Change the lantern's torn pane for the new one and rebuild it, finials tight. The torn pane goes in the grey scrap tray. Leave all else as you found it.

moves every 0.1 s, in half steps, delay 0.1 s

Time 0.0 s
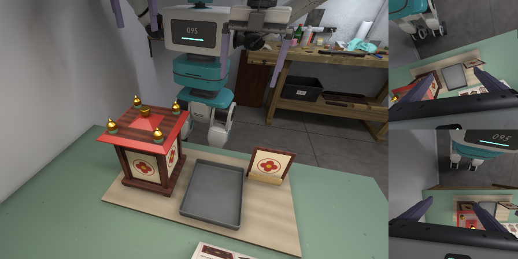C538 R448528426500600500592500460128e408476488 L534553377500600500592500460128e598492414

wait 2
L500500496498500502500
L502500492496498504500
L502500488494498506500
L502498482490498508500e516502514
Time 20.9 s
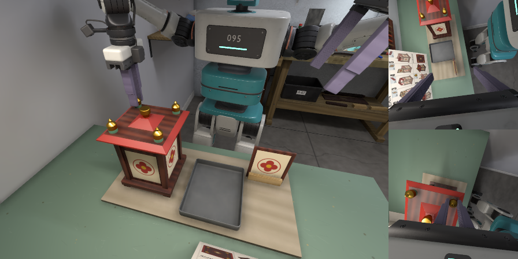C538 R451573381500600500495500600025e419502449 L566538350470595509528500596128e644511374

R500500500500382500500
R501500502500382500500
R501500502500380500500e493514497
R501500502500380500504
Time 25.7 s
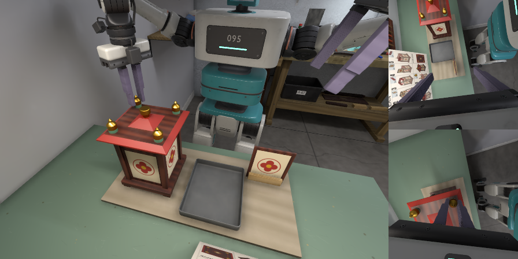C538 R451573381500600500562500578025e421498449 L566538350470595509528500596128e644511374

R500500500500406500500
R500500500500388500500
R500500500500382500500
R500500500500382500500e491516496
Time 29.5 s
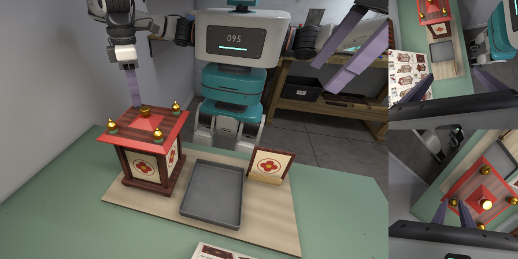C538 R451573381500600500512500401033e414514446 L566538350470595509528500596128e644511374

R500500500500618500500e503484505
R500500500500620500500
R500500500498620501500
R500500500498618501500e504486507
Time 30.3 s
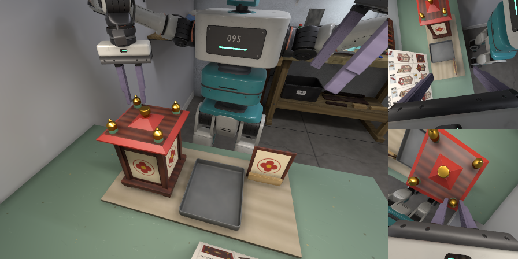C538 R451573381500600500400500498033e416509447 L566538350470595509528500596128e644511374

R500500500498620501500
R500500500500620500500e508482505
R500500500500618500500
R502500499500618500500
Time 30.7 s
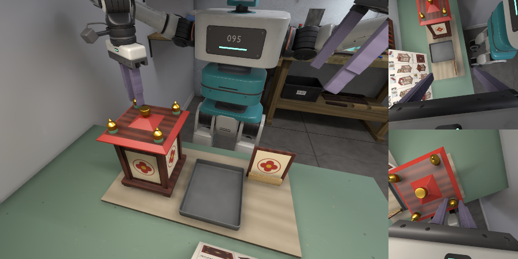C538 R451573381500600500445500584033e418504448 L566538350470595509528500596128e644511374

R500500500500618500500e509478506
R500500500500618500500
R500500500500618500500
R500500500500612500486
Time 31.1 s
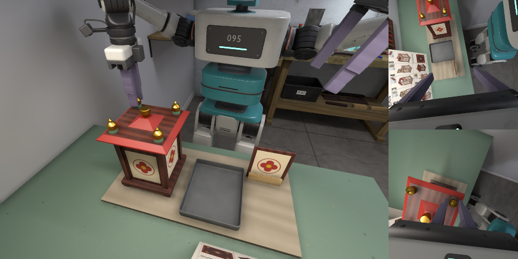C538 R451573381500600500531500595033e420500449 L566538350470595509528500596128e644511374

R498498501500580500500
R500500500500538500500
R500500500500486500500e503496501
R500500500500440500500
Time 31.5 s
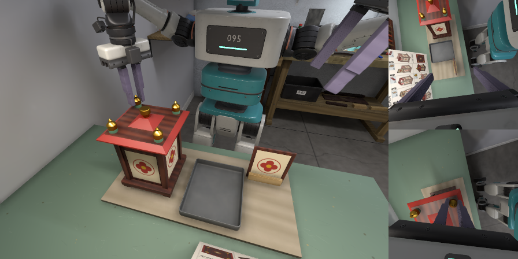C538 R451573381500600500558500581025e421498449 L566538350470595509528500596128e644511374

R500500500500406500500
R500500500500388500500
R500500500500384500500
R500500500500382500500e492516498
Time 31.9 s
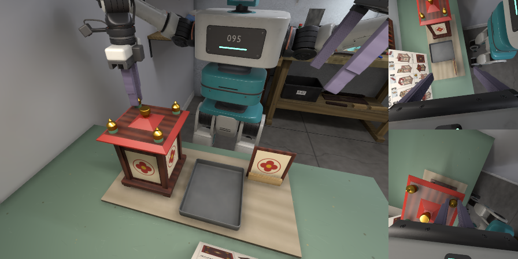C538 R451573381500600500484500599025e418503448 L566538350470595509528500596128e644511374

R500500500500380500500
R501500502500382500500
R501500502500382500500
R501500502500380500500e493514497
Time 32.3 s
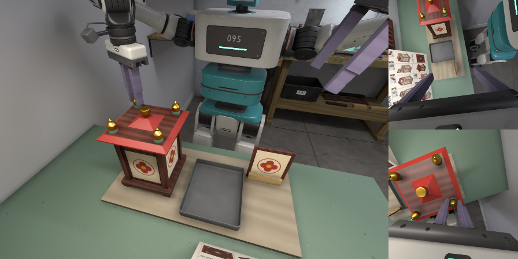C538 R451573381500600500413500549025e417507448 L566538350470595509528500596128e644511374

R501500502500380500500
R501500502500382500500
R501500502500382500500e495514496
R501500502500382500500
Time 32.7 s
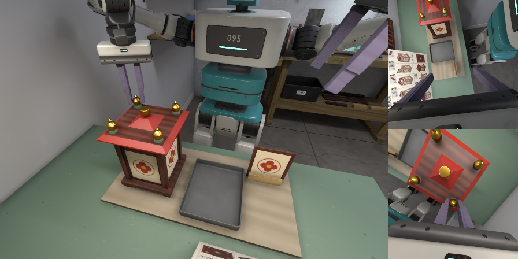C538 R451573381500600500404500474025e415510447 L566538350470595509528500596128e644511374

R499500503501382502500
R498500501501380502500e498510497
R498500501500380500500
R498500501500382500500
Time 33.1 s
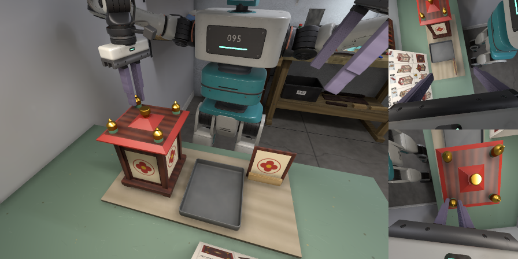C538 R451573381500600500471500404025e414513446 L566538350470595509528500596128e644511374

R498500501501382502500
R500500500501382502500e499510494
R500500500500382500500
R500500500500380500500
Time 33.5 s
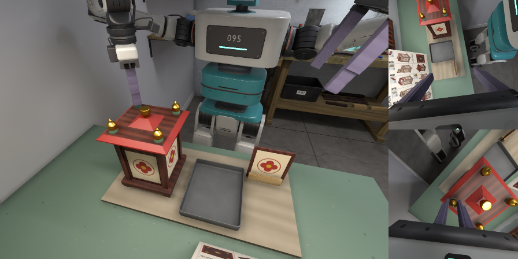C538 R451573381500600500556500417025e414516445 L566538350470595509528500596128e644511374

R500500500501380502500e500508496
R500500500500388500510
R500500500500420500508
R500500500501462502500
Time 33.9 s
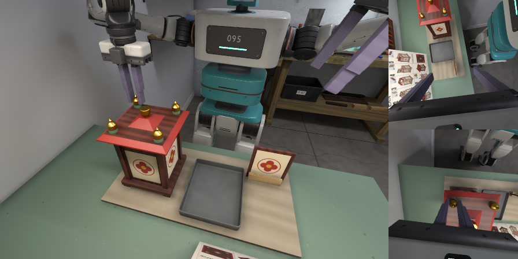C538 R451573381501600500598499480025e413519445 L566538350470595509528500596128e644511374

R500500500501514502500
R500500500500560500500
R500500500500594500500e502486503
R500500500500612500500
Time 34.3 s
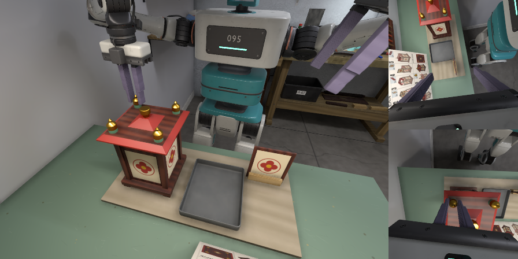C538 R451573381500600500590500456033e413518445 L566538350470595509528500596128e644511374

R500500500500618500500
R500500500500618500500e505484504
R500500500500618500500
R500498500500618500500
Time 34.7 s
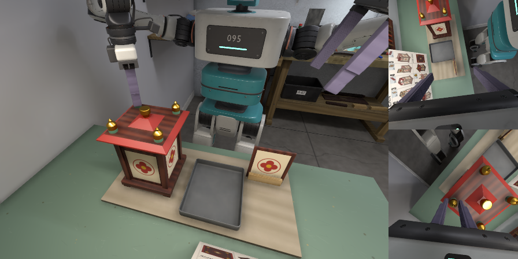C538 R451573381500600500512500401033e414514446 L566538350470595509528500596128e644511374

R500500500500618500500
R499500498498620501500e505484504
R500500500498620501500
R500500500500618500500
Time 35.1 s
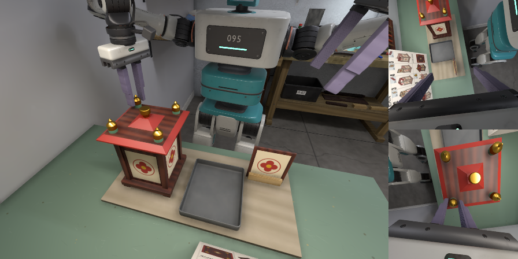C538 R451572381500600500430500429033e415512446 L566538350470595509528500596128e644511374

R500500500499618498500e507482503
R500500500500618500500
R501500502500618500500
R500500500500618500500
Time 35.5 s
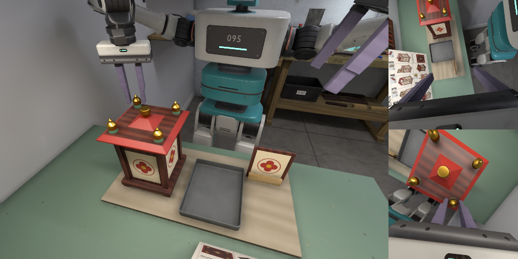C538 R451573381500600500400500510033e416508447 L566538350470595509528500596128e644511374

R500500500498618501500e508480505
R500500500498620501500
R500500500500620500500
R500500500500618500500e511478503
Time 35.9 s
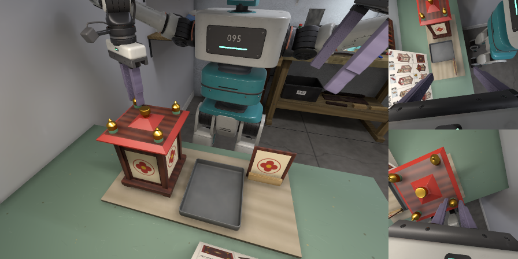C538 R451573381500600500446500584033e417505448 L566538350470595509528500596128e644511374

R499500498500618500500
R500498500500618500500
R500500500500618500500
R500500500500612500486e515474505
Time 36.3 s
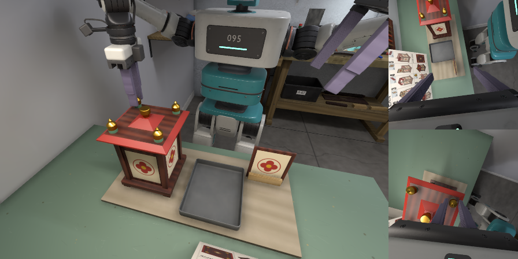C538 R451573381500600500531500595033e420500449 L566538350470595509528500596128e644511374

R500500500500580500500
R500498500500544500500
R500500500500518500500
hold
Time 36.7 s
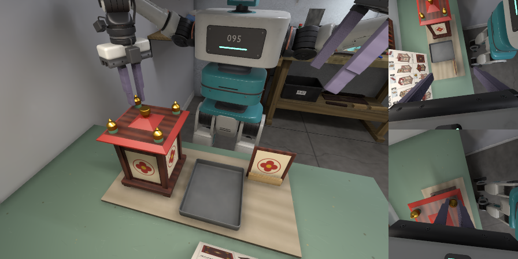C538 R451573381500600500566500575025e421497450 L566538350470595509528500596128e644511374

hold
R500500500500500500500
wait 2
R500500500500466500500
R500500500500430500500
R500500500500406500500
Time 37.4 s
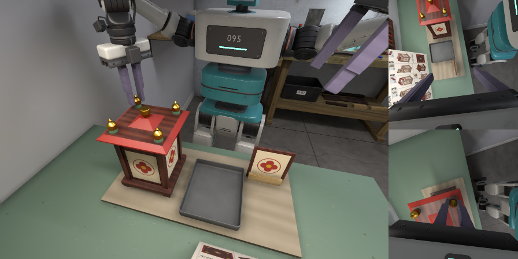C538 R451573381500600500552500585025e420499449 L566538350470595509528500596128e644511374

R500500500500390500500
R500500500500382500500e491518496
R500500500500382500500
R500500500500382500500
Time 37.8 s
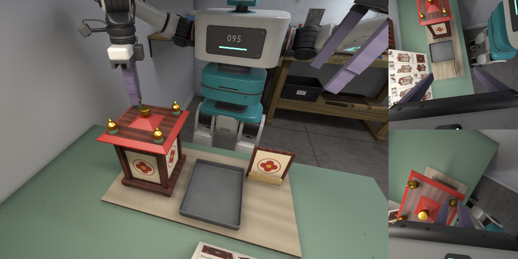C538 R451572381500600500473500596025e418504448 L566538350470595509528500596128e644511374

R500500500500382500500
R500500500500382500500e495514496
R501500502500380500500
R501500502501380502500
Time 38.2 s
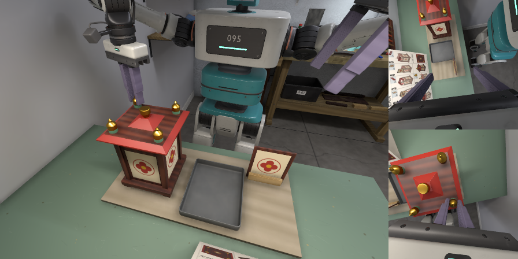C538 R451572381500600500408500540025e416508448 L566538350470595509528500596128e644511374

R501500502501382502500
R500500500500382500500e495512496
R500500500502380499500
R500500500500380500500
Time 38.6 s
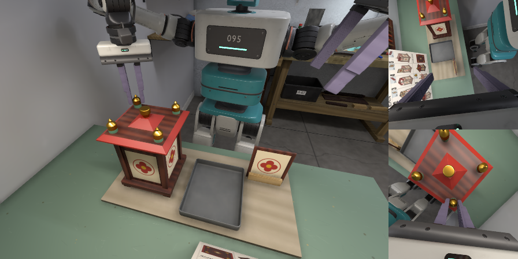C538 R451572381500600500407500463025e415510447 L566538350470595509528500596128e644511374

R500500500500382500500e496512498
R500500500500382500500
R500500500500382500500
R500500500501382502500
